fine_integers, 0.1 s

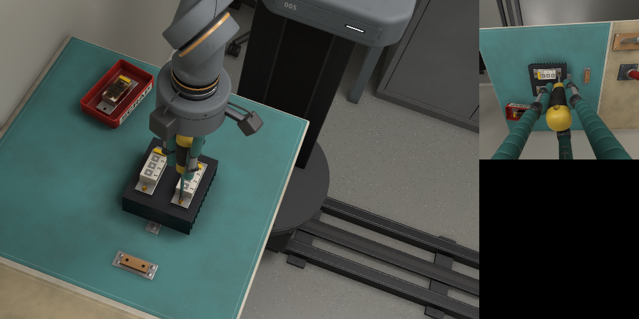R 568 -78 1040, -1 0 -100, 76 65 -1, 28. Base. Camera 1113 78 1915, -55 -7 -83, -33 93 14
56795,-7774,103999,-13159,-28439,83,2828,0,0,0

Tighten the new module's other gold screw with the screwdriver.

56777,-7764,104056,-6306,-30716,119,1945,1,-3,0
